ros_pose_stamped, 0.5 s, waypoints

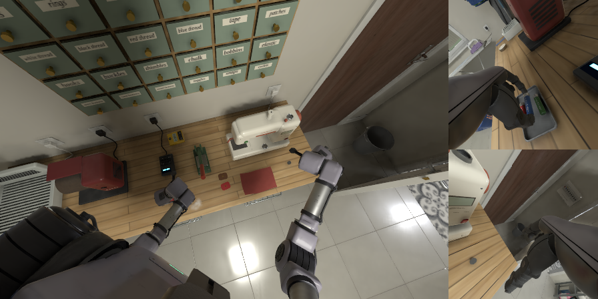R 625 -218 244, 7 -18 -98, 93 -35 13, 96, tips 15 -12 123, 26 105 124, 5 106 125, -16 106 122, -40 102 103. L 133 351 47, -1 1 -100, 73 -69 -1, 29, tips 15 -15 124, 23 -74 125, 5 -44 68, -11 -40 61, -27 -38 56. Base. Camera 209 27 988, 32 18 -93, 49 -87 0
right_pose: {position: {x: 0.6247, y: -0.2179, z: 0.2441}, orientation: {x: 0.821, y: 0.562, z: -0.020, w: 0.094}}
right_gripper: {position: 0.0960}
right_thumb: {thumb_x: 0.0150, thumb_y: -0.0120, thumb_z: 0.1231}
right_index: {index_x: 0.0259, index_y: 0.1054, index_z: 0.1244}
right_middle: {middle_x: 0.0050, middle_y: 0.1063, middle_z: 0.1253}
right_ring: {ring_x: -0.0161, ring_y: 0.1062, ring_z: 0.1217}
right_little: {little_x: -0.0397, little_y: 0.1020, little_z: 0.1032}
left_pose: {position: {x: 0.1331, y: 0.3508, z: 0.0474}, orientation: {x: -0.918, y: -0.396, z: 0.001, w: 0.005}}
left_gripper: {position: 0.0288}
left_thumb: {thumb_x: 0.0145, thumb_y: -0.0154, thumb_z: 0.1242}
left_index: {index_x: 0.0230, index_y: -0.0744, index_z: 0.1255}
left_middle: {middle_x: 0.0050, middle_y: -0.0439, middle_z: 0.0685}
left_ring: {ring_x: -0.0114, ring_y: -0.0400, ring_z: 0.0611}
left_little: {little_x: -0.0271, little_y: -0.0376, little_z: 0.0556}
base: {forward: 0.0000, left: 0.0000, turn_left: 0.000}

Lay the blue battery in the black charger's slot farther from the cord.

left_pose: {position: {x: 0.1655, y: 0.3795, z: 0.0745}, orientation: {x: -0.998, y: -0.070, z: -0.002, w: 0.005}}
left_gripper: {position: 0.0138}
left_thumb: {thumb_x: 0.0158, thumb_y: -0.0243, thumb_z: 0.1233}
left_index: {index_x: 0.0222, index_y: -0.0671, index_z: 0.1238}
left_middle: {middle_x: 0.0050, middle_y: -0.0439, middle_z: 0.0651}
left_ring: {ring_x: -0.0114, ring_y: -0.0406, ring_z: 0.0576}
left_little: {little_x: -0.0271, little_y: -0.0381, little_z: 0.0534}
base: {forward: 0.0000, left: 0.0001, turn_left: 0.000}
